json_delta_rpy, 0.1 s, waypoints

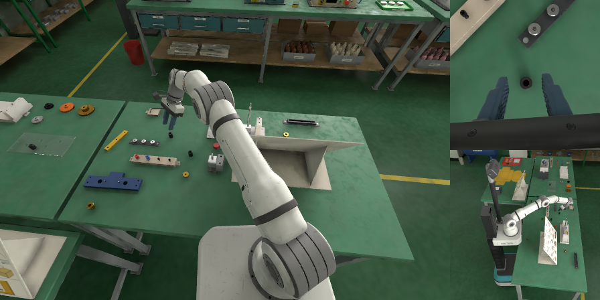R 659 393 86, -30 36 -88, 76 65 1, 40. Base. Head -2 53. Camera -3 147 764, 60 -2 -80, -4 -100 0

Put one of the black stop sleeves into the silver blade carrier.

{"arm": {"position": {"x": -1.1, "y": 1.0, "z": -40.0}}, "base": {"forward": 0.1, "left": 0.0, "turn_left": 0.0}, "head": {"pan": 0.9, "tilt": 0.1}}
